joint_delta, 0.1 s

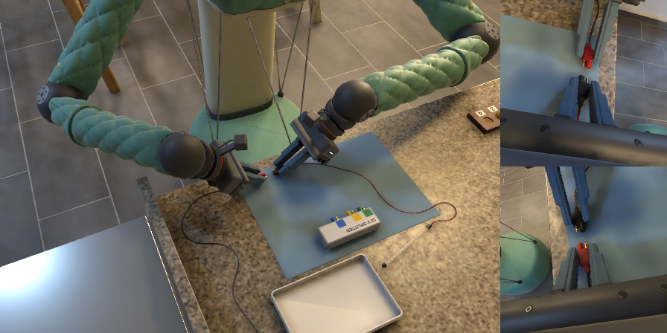R joints 26 46 -21 110 -85 86 -55, 688 -251 828, -4 74 -68, 100 5 0, 16. L joints 59 24 -71 107 -105 55 -16, 685 -188 831, 3 -74 -67, -100 -4 0, 16. Torso joints 590. Camera 1263 -487 1637, -58 22 -78, 35 94 1

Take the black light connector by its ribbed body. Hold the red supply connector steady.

R500500500500501500500528 L513507511509513512507484
